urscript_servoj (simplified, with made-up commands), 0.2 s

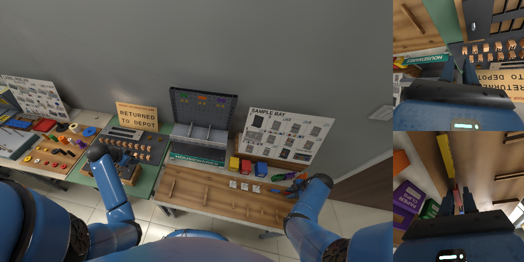R joints 46 19 60 9 -87 -131, 404 -503 26, 2 20 -98, -99 12 0, 24. L joints 34 2 115 24 -105 -57, 451 359 216, 35 -23 -91, 53 85 -1, 24. Torso joints 793. Base. Camera 106 6 925, 62 5 -78, 8 -100 0
right: servoj([0.8074, 0.3375, 1.0475, 0.1595, -1.5189, -2.2783])
right: rq_move(190)
left: servoj([0.5871, 0.0390, 2.0013, 0.4116, -1.8357, -0.9937])
left: rq_move(190)
set_torso([0.793])
set_base([0.000, 0.000, 0.0000])

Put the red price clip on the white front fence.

right: servoj([0.8072, 0.3380, 1.0460, 0.1591, -1.5175, -2.2787])
right: rq_move(255)
set_base([0.000, 0.000, 0.0002])
